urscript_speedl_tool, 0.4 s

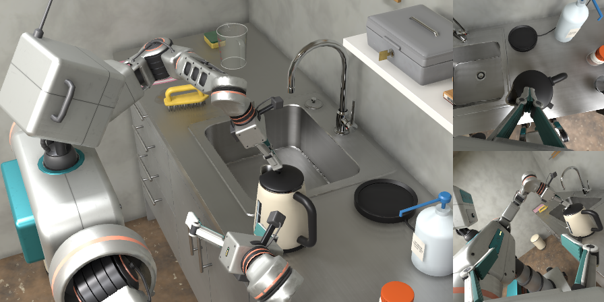R -53 971 1118, -35 24 91, 87 43 23, 144. L 73 1111 1507, 42 90 11, 2 11 -99, 0. Camera 1354, -3 58 82, 100 5 0

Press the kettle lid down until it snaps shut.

speedl(in_tool([0.000, 0.000, 0.000, 0.00, 0.00, 0.00]), a=5) # right
rq_move(0) # right
speedl(in_tool([0.024, 0.007, -0.039, 0.10, 0.07, -0.01]), a=5) # left
rq_move(255) # left
